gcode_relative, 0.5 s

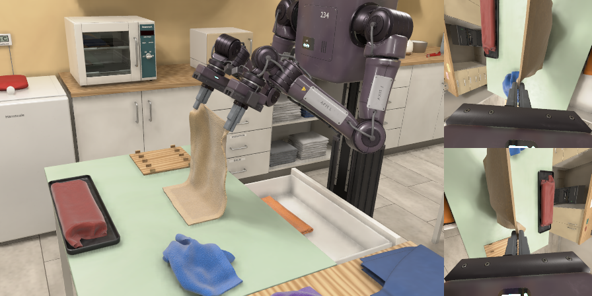R 497 -107 1091, 48 0 -87, 87 -1 48, 3. L 497 109 1092, 49 0 -87, -87 0 -49, 3. Base. Camera 1031 1100 1482, -43 -82 -38, -89 45 2

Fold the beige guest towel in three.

T1 G91 G1 X-59.7 Y0.7 Z-54.1 A0.1 B5.1 C-0.2 S3.3
T2 G91 G1 X-59.4 Y-0.3 Z-54.2 A0.1 B5.2 C0.0 S3.3
